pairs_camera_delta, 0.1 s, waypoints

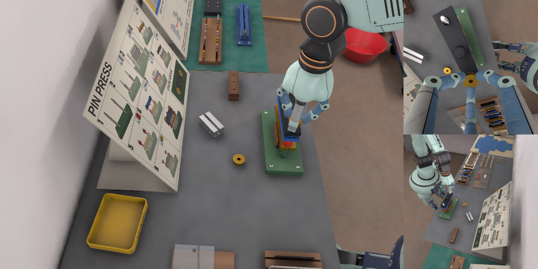R 203 -34 710, 0 63 78, 58 64 -51, 23, tips 0 -20 146, 18 9 146, -17 10 146. Base. Camera 689, 0 -63 -78

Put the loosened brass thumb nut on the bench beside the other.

position x=+0 y=-5 z=-6 rotation rx=+0.0 ry=+0.1 rz=+0.1 grip=-15 thumb thumb_x=+0 thumb_y=+15 thumb_z=-7 index index_x=-19 index_y=-11 index_z=-11 middle middle_x=+20 middle_y=-10 middle_z=-12 | base forward=-1 left=+0 turn_left=+0.0
